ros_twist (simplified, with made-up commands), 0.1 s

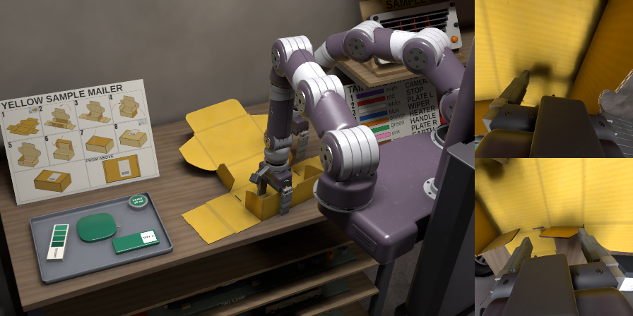R 525 -50 934, 2 0 -100, 100 3 2, 94. L 405 98 864, 0 0 -100, -100 -4 0, 94. Base. Camera -667 990 2050, 65 -46 -60, -56 -83 3

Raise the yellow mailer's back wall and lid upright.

right_twist: {linear: {x: 0.000, y: 0.000, z: 0.000}, angular: {x: 0.00, y: 0.00, z: 0.00}}
right_gripper: {position: 0.094}
left_twist: {linear: {x: 0.000, y: 0.000, z: 0.000}, angular: {x: 0.00, y: 0.00, z: 0.00}}
left_gripper: {position: 0.094}
cmd_vel: {linear: {x: 0.000, y: 0.000}, angular: {z: 0.00}}
